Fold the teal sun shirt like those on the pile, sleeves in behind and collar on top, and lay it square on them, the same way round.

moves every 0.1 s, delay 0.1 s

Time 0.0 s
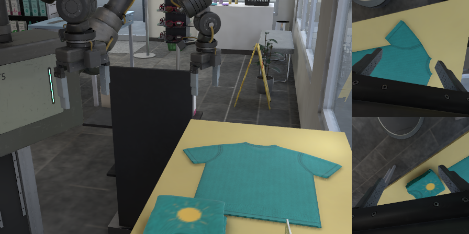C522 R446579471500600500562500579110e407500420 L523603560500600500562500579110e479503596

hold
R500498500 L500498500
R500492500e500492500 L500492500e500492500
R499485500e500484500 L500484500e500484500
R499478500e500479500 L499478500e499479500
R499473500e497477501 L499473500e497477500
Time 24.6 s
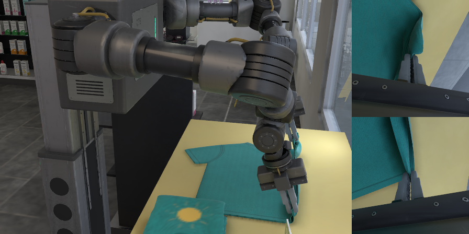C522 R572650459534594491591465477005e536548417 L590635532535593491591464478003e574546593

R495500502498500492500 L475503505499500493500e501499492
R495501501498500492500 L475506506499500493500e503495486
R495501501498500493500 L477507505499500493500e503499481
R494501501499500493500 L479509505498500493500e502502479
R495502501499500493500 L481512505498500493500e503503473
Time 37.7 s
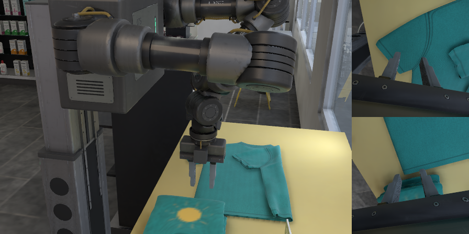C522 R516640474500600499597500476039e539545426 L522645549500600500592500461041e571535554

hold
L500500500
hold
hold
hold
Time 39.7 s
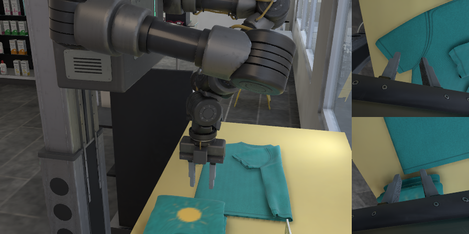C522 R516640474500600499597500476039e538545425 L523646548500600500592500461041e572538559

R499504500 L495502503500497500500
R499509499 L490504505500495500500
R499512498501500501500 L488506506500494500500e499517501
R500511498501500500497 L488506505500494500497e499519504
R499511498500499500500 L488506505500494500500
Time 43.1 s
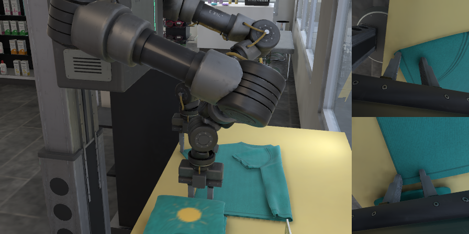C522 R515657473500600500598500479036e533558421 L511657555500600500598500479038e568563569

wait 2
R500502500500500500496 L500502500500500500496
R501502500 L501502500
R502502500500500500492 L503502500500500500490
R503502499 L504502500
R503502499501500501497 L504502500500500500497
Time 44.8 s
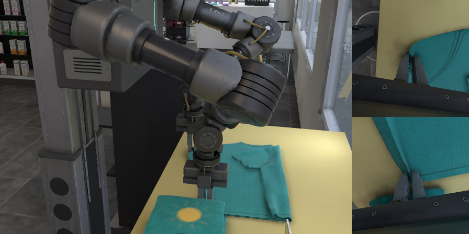C522 R518657472500600501598500479009e533557420 L514656554500600500598500480009e569561572

R504502499500500500495 L505502500500500500495
hold
R502503499
R502502499
R502502499500500500490 L501502499500500500490
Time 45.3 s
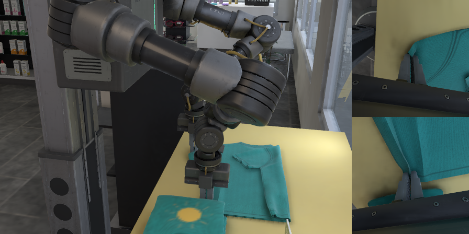C522 R519656472500600501598500479004e533557420 L515656554500600500598500479004e570560574

hold
hold
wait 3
R501500499500500502500 L502496500500499501500e501498506
R502497499500500503500 L504490499501499502500e502497511
R503495499500500503500 L505486499501500502500e502497515
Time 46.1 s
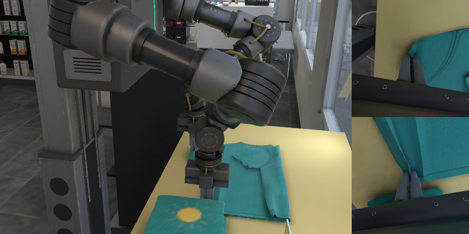C522 R519656472498600501598502479004e533557419 L515655554499600500598501480004e570559576

R502494500501500504500 L505485499501500503500e502495517
R502494500501500505500 L506485499501500504500e502492519
R503494499501500505500 L508484498501500504500e502491519
R504494499501500505500 L510483498501500504500e503486516
R504494499501500505500 L512484498501500504500
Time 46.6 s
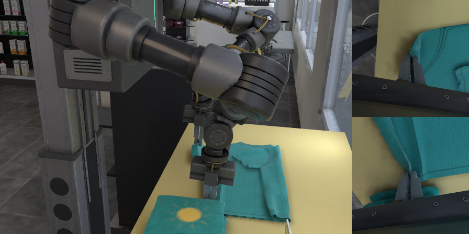C522 R520653472491600502597510479004e533553418 L519647553492600502598508480004e571555585

R505495499501500506500 L514484497501500504500
R506495498502500506500 L516484497501500505500
R507495498502500506500 L518484496501500505500
R507494498501500506500 L520485496501500505500
R508495499501500506500 L521488496501500505500
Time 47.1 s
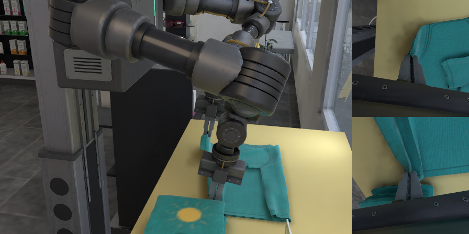C522 R523650471480598505596520480004e533550416 L527638551484599504597516480004e573543592

R508496499502500507500 L523489496501500506500
R508497498502500507500 L524491495501500506500
R510497498501500506500 L526492495501500505500
R510497498501500506500 L526495495502500505500
R510498498502500507500 L526497495502500505500
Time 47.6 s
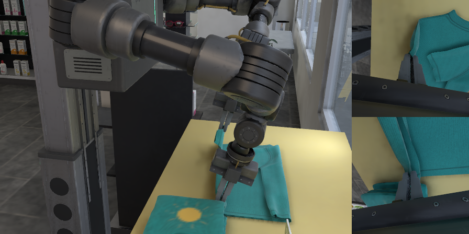C522 R528648470469595507593532480004e534548417 L540633549475597506595526481004e574536595

R510499498502500507500 L526500495501500505500e502495493
R509500498502500507500 L526502495501500505500e502496491
R509501498501500506500 L525505495501500505500e502499488
R509501498501500506500 L524507495501500505500
R508502498501500506500 L522509496501500505500
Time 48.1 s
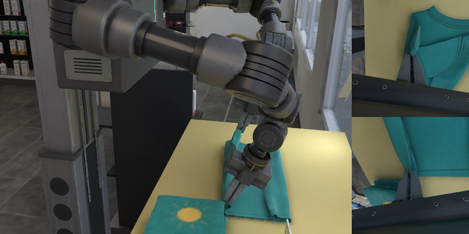C522 R533648469458590510588543482004e536548421 L554634546465593508591536481004e574535590

R507503498502500506500 L520510497502500505500
R506503498502500506500 L518511496502500505500
R506503499501500506500 L517512496501500504500
R505504499501500506500 L515513497501500504500
R504503499501500506500 L513513498501500504500
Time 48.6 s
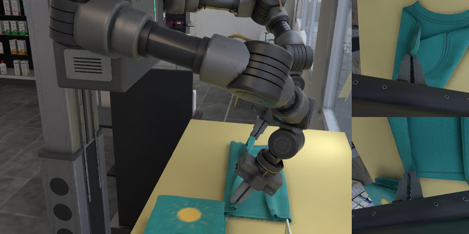C522 R537649468448584513583554483004e537551428 L564640544456589510588545482004e574540580

R503503499501500505500 L510513499501500504500
R503503499501500505500 L509513498501500504500
R503504499501500504500 L507513498501500503500
R502504500501500504500 L506513499501500503500
R501503500501500504500 L504512500501500503500
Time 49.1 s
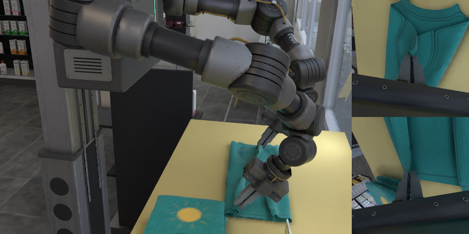C522 R539651468441580515578561484004e538553434 L569646543450586512584551483004e573545572

R501502500501500504500 L504510499501500502500
L502506499
R500501500
L500500500500500500500
hold
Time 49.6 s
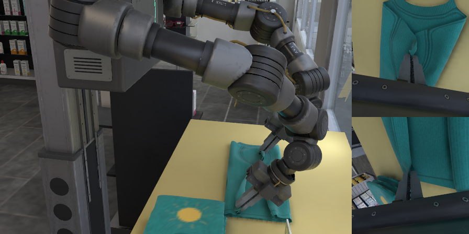C522 R539652468437576516575565485004e539555440 L570650542448584513583554484004e572549566

hold
hold
R499499500499500498510 L499499501500500499510
R499498500499499495516 L498498501499500497518
R499497500499499494500 L498498500499500496500
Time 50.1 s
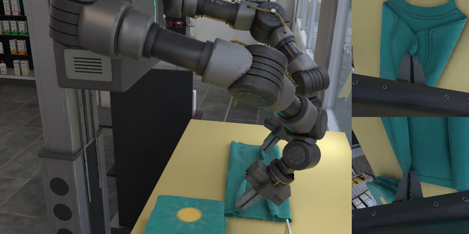C522 R539652468439578515576563484004e539555439 L570650543449585513583553484010e572549567

R499497500499500494518 L499498500499500496514
R499497500498500494500 L499498501499501496500
R500498500498500494508 L499498500498500495509
R500498501499500494500 L499498500498500495500
R500498501499500494500 L499498501499500495500
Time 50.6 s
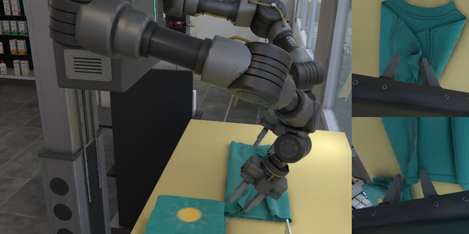C522 R539651468449585512583552483036e538551429 L569649543457590510588544482040e573546575

R502500499498500490500 L501500500498500492500
R504502498497500486500 L504502499497500487500
R506503499496500483500 L506503498496500485500
R506504499496500483500 L506503499496500485500
R507504499496500483500 L506504499496500485500
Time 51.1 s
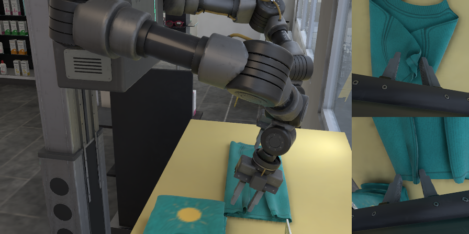C522 R541652467472596507594529481036e536549421 L571650542477597505595524480040e574544585

R507504498496500484500 L506503498496500485500e500496512
R508502498498500488500 L508502498498500490500
R509501498499500493500 L511500497499500495500
R511500498499500496500 L513500497499500497500
R511501498499500497500 L514501497
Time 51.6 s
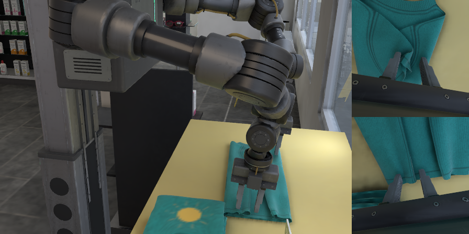C522 R545653466490599502597511480036e535548418 L576651541493600502598508480040e574543587

R510500498499500497500 L514501498500500498500
R510500498499500496500 L513500498500500497500
R510500498499500496500 L513500497499500497500
R510500498499500496500 L513500497499500498500
R510500498499500496500 L513500497500500498500
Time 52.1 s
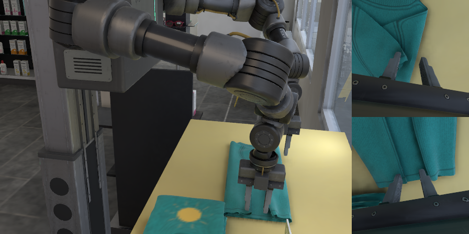C522 R551653465496600501598504480036e535547419 L583651540497600500598503480040e574543586

R510499498499500497500 L513499498500500497500
R505492499500500498500 L509492497
R501484500 L506484496
R499479500 L504479496
R499478500 L503479497
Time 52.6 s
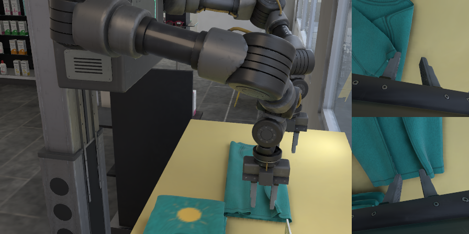C522 R554648465500600500598500480036e536543418 L588646538500600500598500479040e574540585

R499479500 L504479496
R499481500 L504481496e501484498
R499488500 L502488498
hold
hold
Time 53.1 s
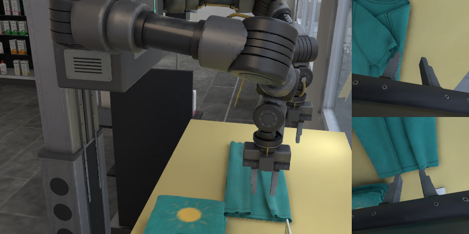C522 R553640465500600500598500480036e536538416 L589638537500600500598500479040e575534584

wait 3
R500500501
L500500499 B500500498
R501499503 L501500498 B500500495
R502500503500499500500 L501500495500501500500 B500500491
R502500504 L500500493500502500500 B500500488
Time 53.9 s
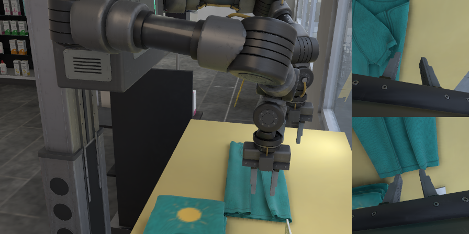C522 R553640464500600500598500479036e535538416 L590639534500600500597500478040e576534582

R502500505500498500500 L500499492 B500500486
R504500508500498500500 L500499493500501500500 B500500483
R505500510500497500500 L500500494500501500500 B500500481
R506500511500497500500 L500500495500501500500 B500500479
R507499513500496500500 L500500495500501500500 B500500479
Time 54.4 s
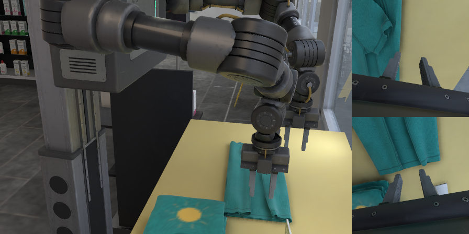C522 R552640462500600500597500477036e530538415 L590638521499600500595501469040e579534570

R508500514500496500500 L500500496500501500500 B500500478
R508500515500496500500 B500500478
R508500515500496500500 B500500479
R508499516500496499500 B500500480
R508500516500496499500 L500500502 B500500482
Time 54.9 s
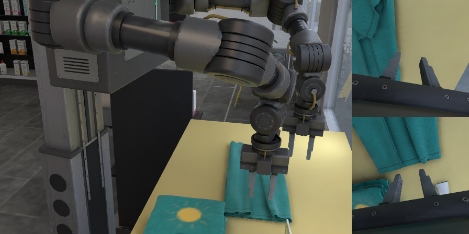C522 R551640461500600500597500476036e525538417 L590639508499600500592501461040e583534558

R507500514500496500500 L500500503 B500500484
R507500513500496500500 L500500505500499500500 B500500487
R507499512500497500500 L500500505 B500500489
R505500511500498500500 L501499506500499500500 B500500492
R504500508500498500500 L501499507500498500500
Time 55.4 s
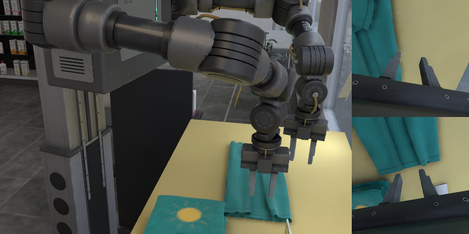C522 R552640462500600500597500477036e522539420 L589639504499600500590501457040e585534554

R503500506500498500500 L501500508
R503499505 L500500507500499500500
R502499504500499500500 L500500505
R501500502 L500500502500499500500
hold
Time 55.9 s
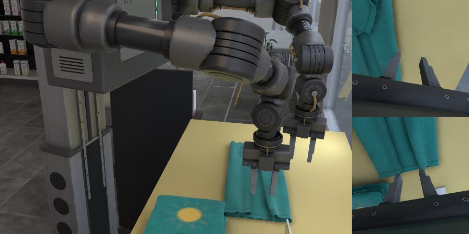C522 R553640465500600500598500480036e523539422 L590638507499600500591501459040e585534556

L500500500
hold
hold
R497499501500508499500 L497500495500507501500
R494499502501516499500 L495500489499514501500
R492499502502519498500 L494500486499516501500
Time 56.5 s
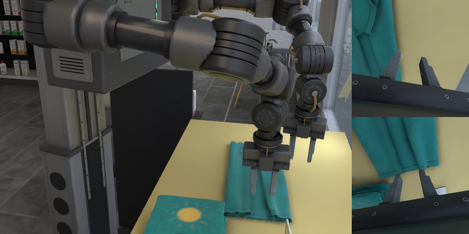C522 R553640465500600500596500472036e523540421 L589639505498600500589501454040e585534555

R492499501501519498500 L494500487499516501500
R492500502501519498500 L494500488499517501500
R493500503501519498500 L494500488499517501500
R492499503501519498500 L494500488499516502500
R492499503501519498500 L494500487499516502500
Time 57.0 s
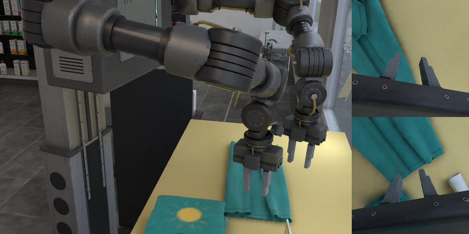C522 R549640466504600501583498444036e521542418 L586639499497600499573502431040e584534550

R492499502502519499500 L494500487499516501500
R493499502502518499500 L494500487499516501500
R493499502501518498500 L494500487499516501500e496496484
R492500503501519498500 L494500487499517501500
R492499503501519498500 L495500488499516501500
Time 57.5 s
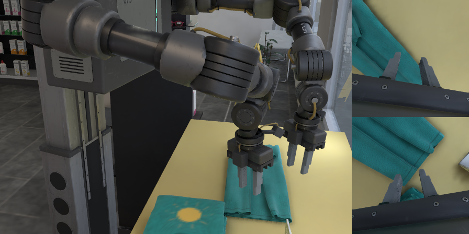C522 R545639467508600502558497419036e519545415 L583639492494600499549502413040e582533542

R493499502501519498500 L494501488499516502500
R493499502501519499500 L494501488499516502500
R492499503501519499500e502496502 L494500488499516501500
R492499502501519498500e504491504 L494500488499517501500e495505488
R492499502501519498503e503493503 L494500487499517501500
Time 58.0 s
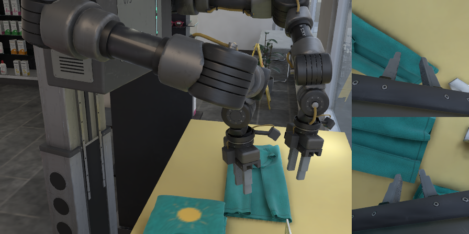C522 R541639469512599500523498403036e519546415 L580639485491600500518502402040e579533534

R492499503501519498500 L494501488499516501500
R493499503501519498500e503497505 L494500487499516501500
R493499503502518499500e504493507 L494500487500516502500
R493500502501517499500e504494506 L494500487499515501500e493503486
R495503501500511499500e501502504 L493504488499510501500e495510490
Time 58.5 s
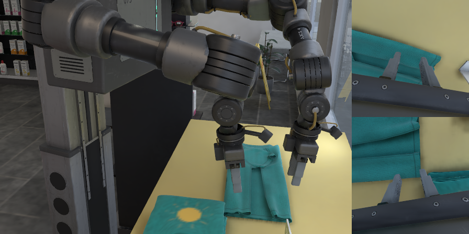C522 R537638470515599498488500401039e521544418 L577640478488599502487501401040e575534526

R496507501e499507501 L493507488e494512490
R497510500e499507500 L493508487500500501500
R498510499500500500500e499506500 L492508487
R498509499e498508499 L491508487500500501500
R498509500e498508499 L491508488
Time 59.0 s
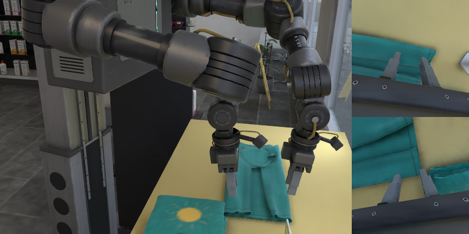C522 R535642470515599497482500402039e520546418 L573643472487599502482500402040e571538521

R498509500 L492508488500500501500
R498509500 L493508488
R498509500 L492508487
R498509500 L493508488501500501500
R498505500 L495504492
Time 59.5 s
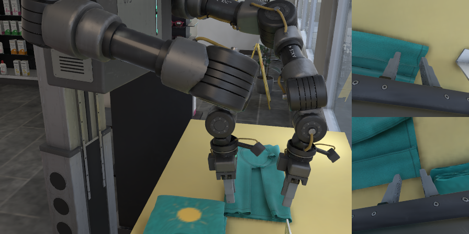C522 R534647470515599497482500402039e519551418 L569647466485599502482500402040e566543515

L498501497500500500500
hold
hold
hold
R500503500 L500503500
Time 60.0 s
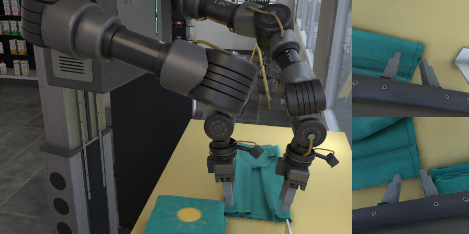C522 R534648470515599497482500402039e519552418 L568648464485599503481500402040e564545512

R500505500 L500506500
R500508500 L499508501
R501509501 L500508501
R501509501 L500509501e497511501
R500508500 L500509500e497513501
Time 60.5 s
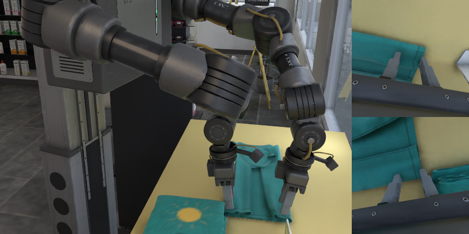C522 R534652470515599497482500402039e519555419 L568652464485599503481500402040e562548512

R500508500 L500508500e497511501
R500507501 L500506500e497508501
R500504501500500500497 Le498504501
R499501500500500500509 L499501501500499500497
L500500500500500500508
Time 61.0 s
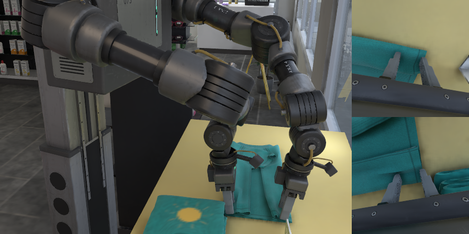C522 R534655471515599497482500402037e518557419 L568655464485599503481500402040e562552512

L500500500500500500500
hold
hold
hold
R500501500 L500501500
L500502500
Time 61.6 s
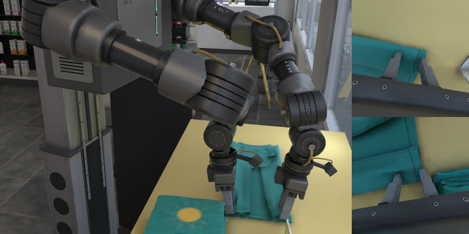C522 R534655470515599497482500402038e518557419 L568655464485599503482500402038e562552512

R500502500 L499503500
R501503500 L499503500
R501503500
R500502500 L499503500
R500503500
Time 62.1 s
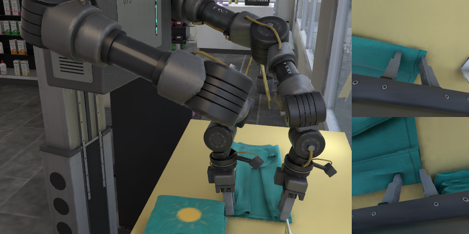C522 R534656470515599497482500402038e518558419 L568656464485599503482500402038e561553512

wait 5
R501502500501500500496 L499503501500500500496
R501502501 L500502502
R501502502500500500494 L500503502500500501491
R500502503 L500503502
R500503503500500500496 L500503503500500500497
